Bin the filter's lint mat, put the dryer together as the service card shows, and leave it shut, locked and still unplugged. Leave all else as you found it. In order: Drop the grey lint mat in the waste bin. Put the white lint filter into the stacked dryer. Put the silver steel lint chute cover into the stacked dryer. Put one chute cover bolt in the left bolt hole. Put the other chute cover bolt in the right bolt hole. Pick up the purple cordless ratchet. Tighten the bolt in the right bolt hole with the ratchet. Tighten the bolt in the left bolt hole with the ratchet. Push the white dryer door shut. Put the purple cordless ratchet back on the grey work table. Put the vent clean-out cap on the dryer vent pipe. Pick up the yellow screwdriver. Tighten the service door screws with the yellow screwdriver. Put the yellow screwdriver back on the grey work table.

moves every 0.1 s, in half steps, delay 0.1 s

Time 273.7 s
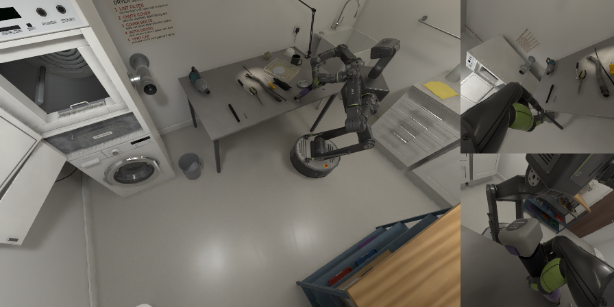C557 R709770614500600499533499405034t516519624i520566625m504569626r487571622l472590609e762719670 L652696511472595513586531459000t516464625i516442625m507456568r490458561l479460555e690695427

R477456491
R482454492
R486452493t498516497m500490496r501495499
R491448496
R497446497
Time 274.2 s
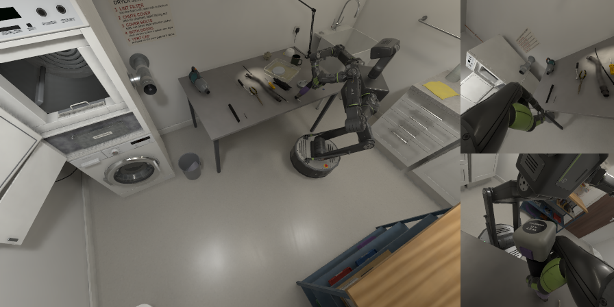C557 R704759612501600500533499405033t517519624i520565624m505570627r488571621l472590609e756719669 L652697511472595513586531459000t516464625i516442625m507456568r490458561l479460555e690695427

R502446498
R502446498
R500448498t496516496i501499500e492486500
R500450498e492484500
R502466498501500504500
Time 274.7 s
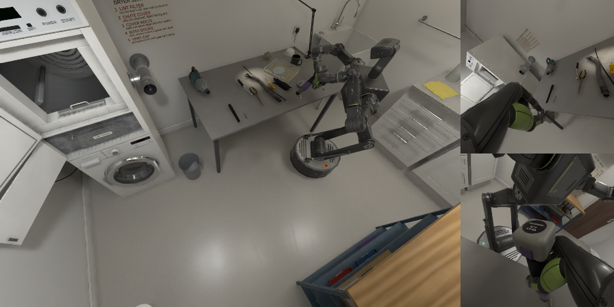C557 R704747612501600500533499406033t516519624i521565624m504570627r488571622l472590609e754716669 L652696511472595513586531459000t516464625i516442625m507456568r490458561l479460555e690695427

hold
hold
R502492498498500502500
hold
Lt499495498i500504499
hold
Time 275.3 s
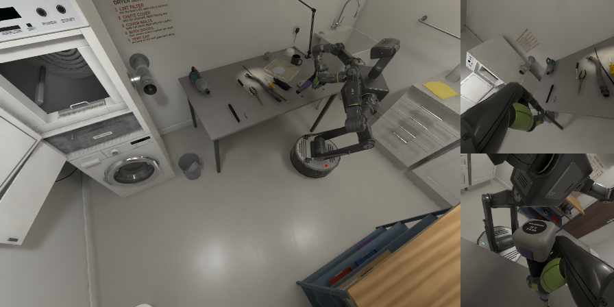C557 R704745612500600500533500406033t516519624i521565624m504570627r488571622l472590609e753716669 L652696511472595513586531459000t515464625i516442625m507456568r490458561l479460555e690695427

hold
hold
R502466500
R502438500
R500420498499502504500
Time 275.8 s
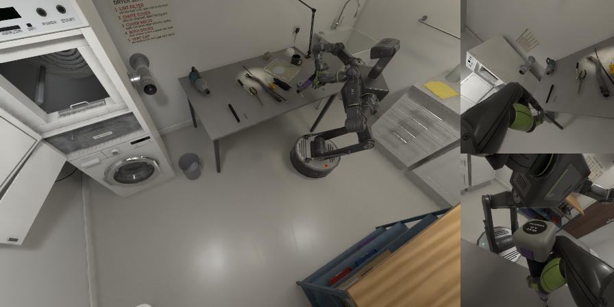C557 R704740612500600500533500405033t516519624i521565624m504570627r488571622l472590609e752715669 L652696511472595513586531459000t515463624i516442626m507456568r490458561l479460555e690695427

R499420496499508504500
R496432499497516505500
R494450499497524505500t496516496i500500501m500489495
R492464500495530505500
R492472500495530505500
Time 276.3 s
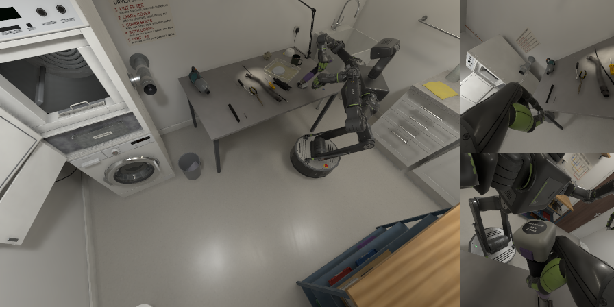C557 R702725612498600497516498401034t515519624i521566625m504569626r488571622l472590609e752711669 L652697511472595513586531459000t515463624i516442626m507456568r490458561l479460555e690695427

R492476500495530505500
R492478500497530507500i499498499
R492476500497530507500
R491476498495530507500
R491476498495530507500
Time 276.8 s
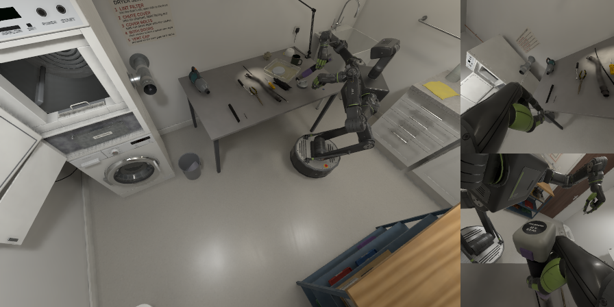C557 R699721613494600495488494401033t515519624i521565625m504569626r488571622l472590609e758710670 L652696511472595513586531459000t515463624i516442626m507456568r490458561l479460555e690695427

R492476500497530507500
R492476500497530507500
R493476497495530505500
R493476497495530505500
R491476498497530507500
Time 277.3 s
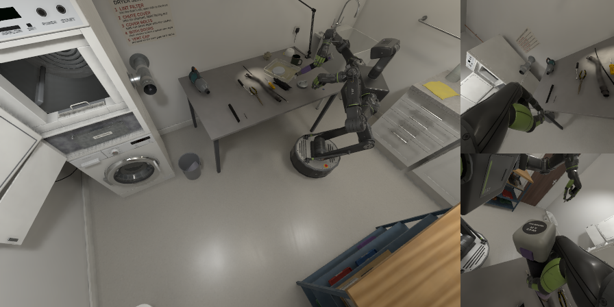C557 R696716613490599493461489409033t515519624i520565625m504569626r488571622l472590609e762709670 L652696511472595513586531459000t515463624i516442626m507456568r490458561l479460555e690695427

R492476500497528507500i501500500 Lt501496499
R491476498497528507500
R491476498497530507500
R491476498499530506500
R494476499499530506500
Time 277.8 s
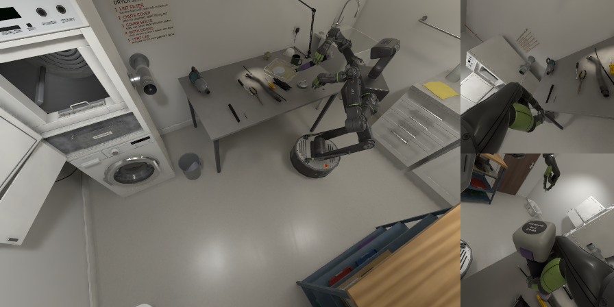C557 R693712613485599493438485423034t515519624i521566625m504569626r488571622l472590609e765709670 L652697511472595513586531459000t515463624i516442626m507456568r490458561l479460555e690695427

R494476499497530507500
R493476497497530507500
R493476497499530506500
R491476498499530506500
R491476498497530505500e492492500
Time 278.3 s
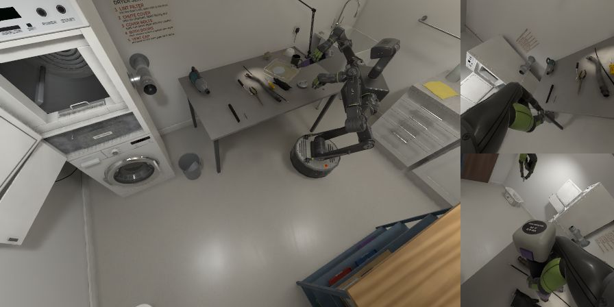C557 R690708613480598495419481444034t515519624i521566625m504569626r488570622l472590609e765708670 L652697511472595513586531459000t515463624i516442626m507456568r490458561l479460555e690695427

R493476497497528505500e489488498
R493476497499528506500e487488499
R493476497501530506500
R493474497499530506500
R491474498499530504500
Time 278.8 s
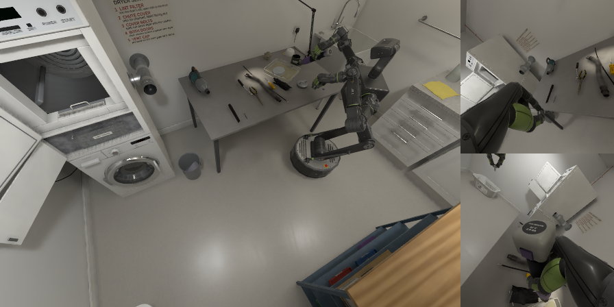C557 R687703613476597497408476470034t515519624i521566625m504569626r488570622l472590609e761705670 L652697511472595513586531459000t515463624i516442626m507456568r490458561l479460555e690695427

R491476498499530504500
R493476497499530504500
R493476497499530504500
R493476497499530506500
R493478497499528506500t496517497r501495498
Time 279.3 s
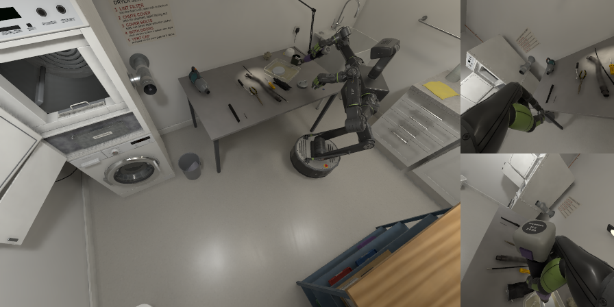C557 R684699614473596501404473498034t515519624i521566625m504569626r488570622l472590609e753701669 L652697511472595513586531459000t515463624i516442626m507456568r490458561l479460555e690695427

R493478497501526504500
R495478497500524502500
R497484497500516502500
Rr500497499
R504494499504500499500
